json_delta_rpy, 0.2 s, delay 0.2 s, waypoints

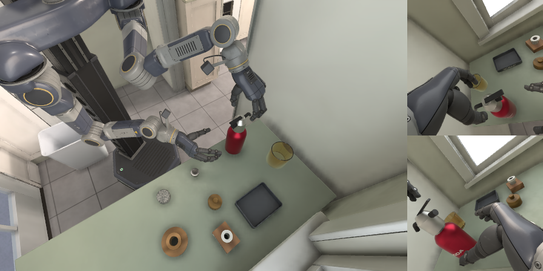R 569 -16 113, 65 71 -28, 74 -67 0, 96, tips 15 -9 124, 21 102 125, 4 102 125, -13 103 122, -28 101 103. L 638 62 259, 0 0 -100, -97 23 0, 64, tips 15 -7 125, 24 -86 126, 6 -86 125, -10 -40 66, -21 -39 60. Camera 717 -346 736, -26 46 -85, 88 48 -1

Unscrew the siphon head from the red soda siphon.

{"right": {"position": {"x": 14.2, "y": 18.7, "z": -4.5}, "rotation": {"roll": -0.6, "pitch": 0.1, "yaw": 0.6}, "thumb": {"thumb_x": 0.1, "thumb_y": -0.2, "thumb_z": 0.5}, "index": {"index_x": -0.1, "index_y": 0.0, "index_z": 0.2}, "middle": {"middle_x": 0.0, "middle_y": 0.6, "middle_z": -0.1}, "ring": {"ring_x": -0.1, "ring_y": 0.0, "ring_z": 0.0}}, "left": {"position": {"x": -2.7, "y": 0.0, "z": -22.6}, "rotation": {"roll": 0.2, "pitch": -0.1, "yaw": 0.6}, "thumb": {"thumb_x": 0.1, "thumb_y": 0.2, "thumb_z": 0.0}, "index": {"index_x": 0.0, "index_y": 0.1, "index_z": 0.0}, "middle": {"middle_x": -0.2, "middle_y": -0.8, "middle_z": 0.2}, "ring": {"ring_x": -0.1, "ring_y": 0.5, "ring_z": -0.4}, "little": {"little_x": 0.5, "little_y": -0.7, "little_z": -0.3}}}
